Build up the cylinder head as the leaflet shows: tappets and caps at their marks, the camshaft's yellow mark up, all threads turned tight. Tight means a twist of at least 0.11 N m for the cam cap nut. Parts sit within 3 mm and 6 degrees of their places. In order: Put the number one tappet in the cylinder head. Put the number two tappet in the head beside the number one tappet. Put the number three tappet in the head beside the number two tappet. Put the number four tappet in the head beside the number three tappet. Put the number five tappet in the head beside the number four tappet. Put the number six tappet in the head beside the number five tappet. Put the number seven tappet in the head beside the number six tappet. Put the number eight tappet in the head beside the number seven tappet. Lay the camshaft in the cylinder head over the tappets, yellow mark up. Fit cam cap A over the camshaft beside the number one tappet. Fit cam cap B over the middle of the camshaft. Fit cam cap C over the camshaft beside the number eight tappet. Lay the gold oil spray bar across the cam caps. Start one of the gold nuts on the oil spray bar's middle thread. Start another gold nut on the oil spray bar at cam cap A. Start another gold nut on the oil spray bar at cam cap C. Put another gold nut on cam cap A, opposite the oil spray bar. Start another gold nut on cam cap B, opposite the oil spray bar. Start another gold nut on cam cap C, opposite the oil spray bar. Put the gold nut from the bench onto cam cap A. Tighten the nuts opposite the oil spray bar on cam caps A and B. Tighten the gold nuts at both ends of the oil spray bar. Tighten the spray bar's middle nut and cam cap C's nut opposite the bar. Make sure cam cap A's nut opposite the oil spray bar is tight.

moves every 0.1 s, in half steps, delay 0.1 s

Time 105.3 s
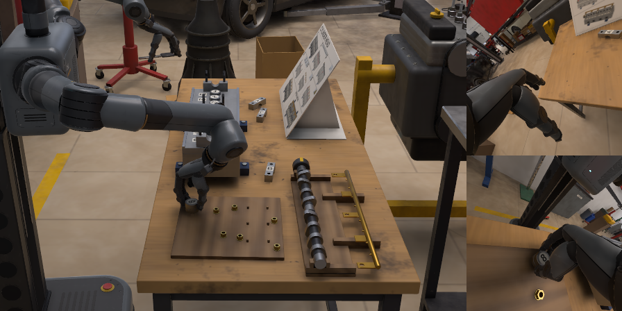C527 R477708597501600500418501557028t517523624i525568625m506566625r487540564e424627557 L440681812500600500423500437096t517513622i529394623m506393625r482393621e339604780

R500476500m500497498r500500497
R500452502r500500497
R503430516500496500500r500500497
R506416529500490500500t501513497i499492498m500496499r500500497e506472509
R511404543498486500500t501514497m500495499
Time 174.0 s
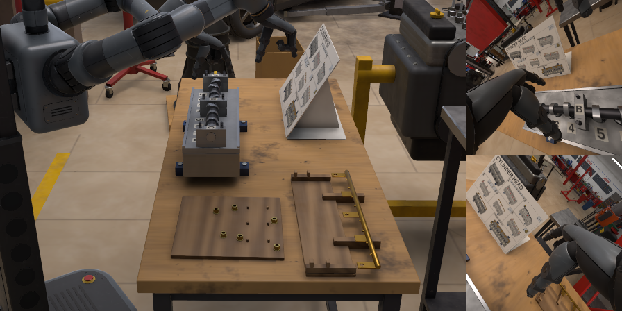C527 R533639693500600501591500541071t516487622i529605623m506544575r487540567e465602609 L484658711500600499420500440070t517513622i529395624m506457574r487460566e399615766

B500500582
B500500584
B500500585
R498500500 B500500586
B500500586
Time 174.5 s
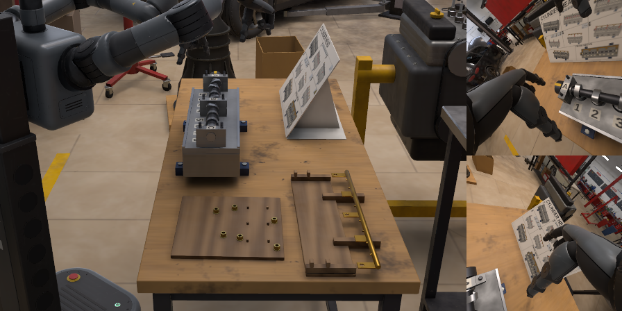C527 R517639746500600500574500567071t516487622i529605623m506544575r487540567e479602645 L465658748501600500442500418070t517513622i529395624m506457574r487460566e367615774

B500500586
B500500586
B500500584
B500500583
B500500580
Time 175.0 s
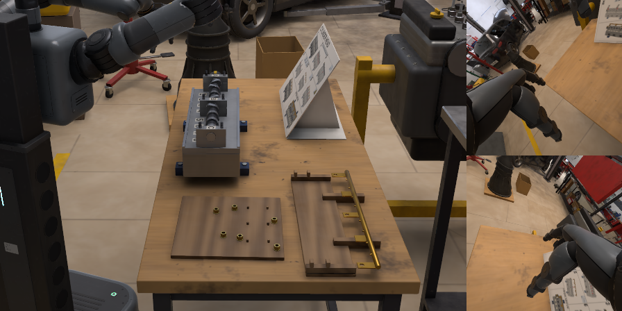C527 R485639793499600500549500587071t516487622i529605623m506544575r487540567e480602685 L435658778501600500471500404070t517513622i529395624m506457574r487460566e333615772

B500500578
B500500575
B500500572
B500500568
R502498498 B500500564
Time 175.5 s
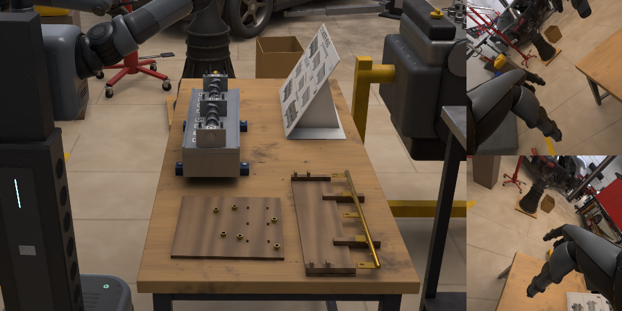C527 R444639824499600500522500597071t516487622i529605623m506544575r487540567e471602718 L401658796501600500499500400070t517513622i529395624m506457574r487460566e306615761

B500500560
B500500555
B500500550
R502500500 B500500545
L502498500 B500500540
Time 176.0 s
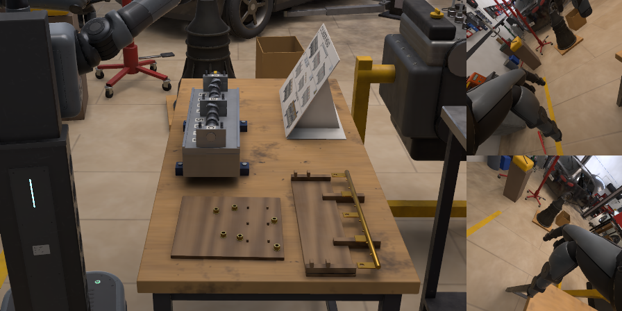C527 R410639839499600500501500600071t516487622i529605623m506544575r487540567e459602740 L373658802501600500521500402070t517513622i529395624m506457574r487460566e288615749

B500500534
B500500528
L502500500 B500500523
R502500500 B500500517
R504500499 L502500500 B500500511
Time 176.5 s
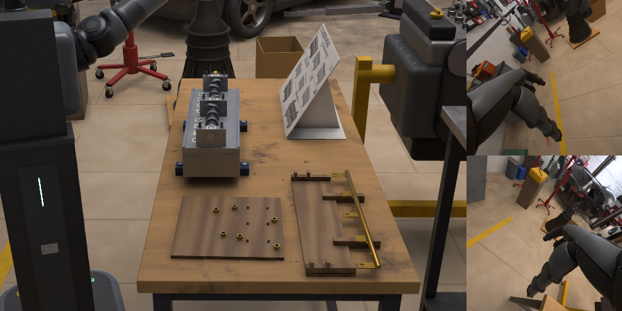C527 R390639844499600500490500599071t516487622i529605623m506544575r487540567e451602750 L358658803501600500532500405070t517513622i529395624m506457574r487460566e280615741

hold
B495500501
B484500500
B470500500
L504494489 B457500499
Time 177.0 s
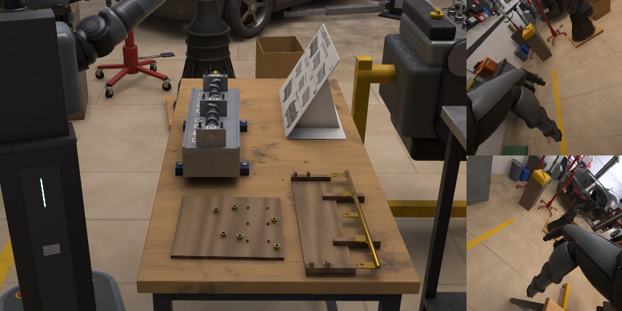C527 R389640841500600499488501599071t516487622i529605623m506544575r487540567e453602745 L357659800501600500533499406070t517513622i529395624m506457574r487460566e282615734

B448500499
B442500499
B439500500
B440500500
B444500500
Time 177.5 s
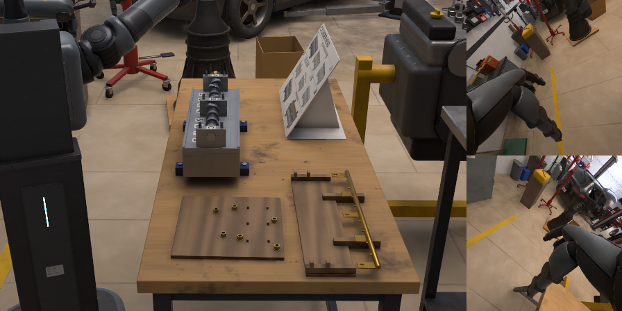C527 R400639811499600500488500599071t516487622i529605623m506544575r487540567e463602715 L368658770501600500533500406070t517513622i529395624m506457574r487460566e292615705

B451500500
B460500501
B472500501
B486500500
B497500497
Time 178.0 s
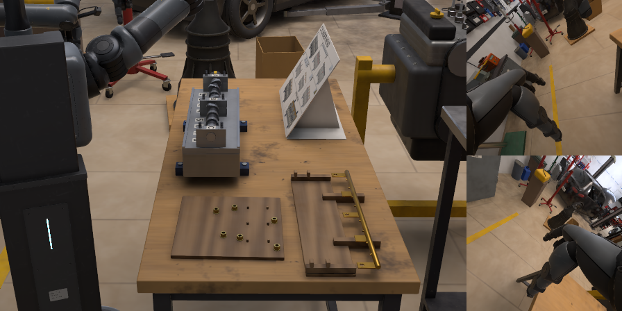C527 R407638790499600501488499599071t516487622i529605623m506544575r487540567e469602697 L375658748500600501533501406070t517513622i529395624m506457574r487460566e299615687

B501500490
B501500480
R504498497 B500500468
R507496493 B499500458
L505498497 B499500450
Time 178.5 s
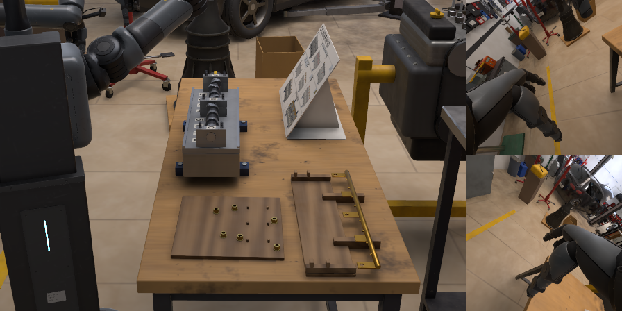C527 R418639788500600500495500600071t516487622i529605623m506544575r487540567e476602689 L383658749501600500527500404070t517513622i529395624m506457574r487460566e305615693

R504500499 B500500443
R500500502500502500500 B501500437
R500500500 L500500500 B500500431
L502500498 B500500426
R503498495 B500500422
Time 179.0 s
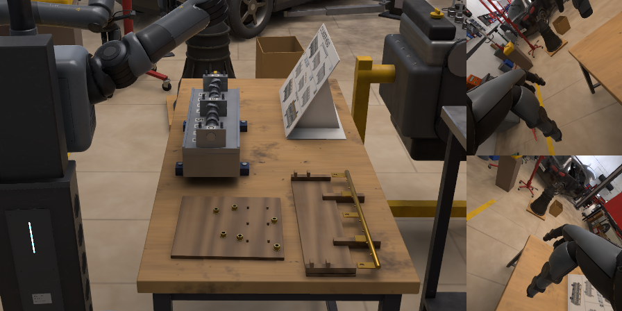C527 R457639774499600500519500598071t516487622i529605623m506544575r487540567e490602662 L414658744501600500504500400070t517513622i529395624m506457574r487460566e326615708

B500500420
L500500500500502500500 B500500419
B500500419
L500500500500500500500 B500500421
L500498498 B500500425
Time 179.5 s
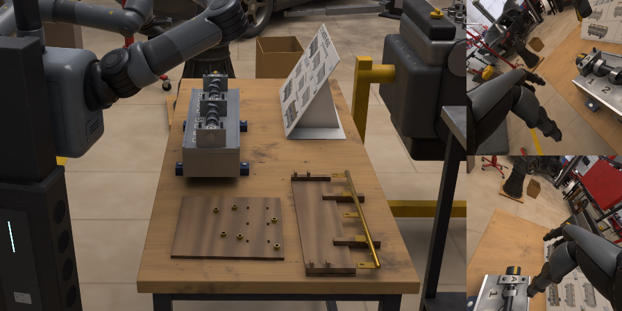C527 R501639742499600500548500588071t516487622i529605623m506544575r487540567e499602626 L451658726501600500473500404070t517513622i529395624m506457574r487460566e356615719

B500500429
B500500434
B500500441
B500500449
R498500502 L496500503 B500500458
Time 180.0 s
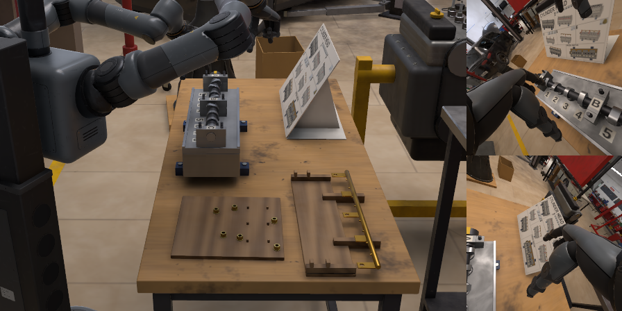C527 R529639706500600501568500573071t516487622i529605623m506544575r487540567e498602596 L476658704500600500450500414070t517513622i529395624m506457574r487460566e381615721

B500500467
R497500505 B500500476
B500500486
R496498503500498500500 L498500502
hold
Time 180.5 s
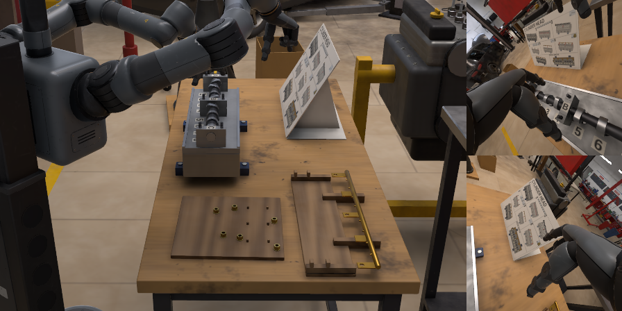C527 R536639691500600501575500566071t516487622i529605623m506544575r487540567e496602587 L484658694500600500442500419070t517513622i529395624m506457574r487460566e389615720

hold
hold
R500500500
hold
hold
hold
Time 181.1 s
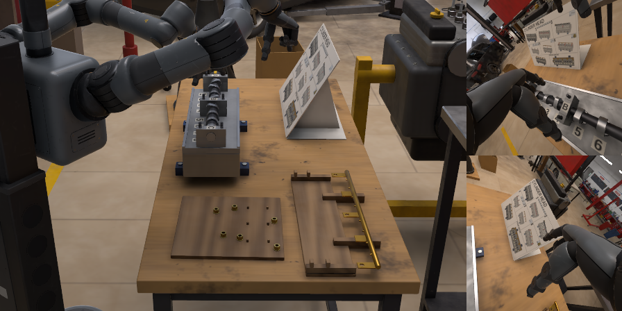C527 R536639692500600501574500567071t516487622i529605623m506544575r487540567e496602587 L484658694501600500442500419070t517513622i529395624m506457574r487460566e389615720

hold
Ri500501500m500500505
Rm500503522
Rm500525542
Rm500557542
Rm500558525
Rm500532506
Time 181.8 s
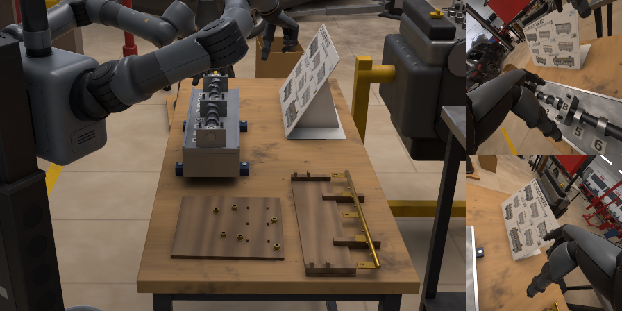C527 R536639692500600501574500567090t516487622i529606623m506582624r487540567e496602587 L484658694501600500442500419070t517513622i529395624m506457574r487460566e389615720

Rm500515499
hold
R501502496t500503501i499493501m500496500 L496500503
R510512478498504502500t500508502i499487501m500488500 L481500516
R519524455496506503500t500511502i499485501m500488500 L464500532
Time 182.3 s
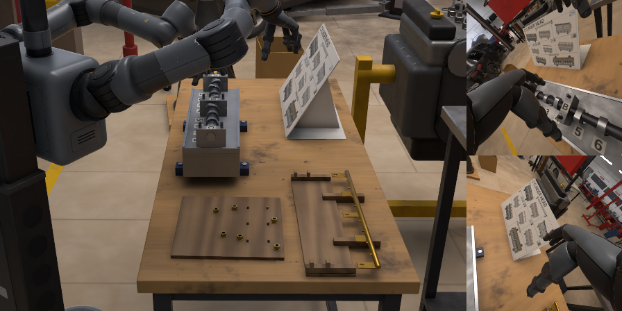C527 R536639691499600501574500567096t517488622i529601624m506602625r487540567e496603586 L483658695500600500442500419070t517513622i529395624m506457574r487460566e387615722

R529536435495510505500t500511501i499488500m500488500 L446498546
R536544419493514507500t500511500i499488500m500488500 L434498556
R542552406492516510500t500510500i499488500m500488500 L424500569e413502542
R546556399492520510500t500510500i499488500m500488500 L417500574e400500539
R548556396492522512500t500510500i499488500m500488500 L414500577e394504532
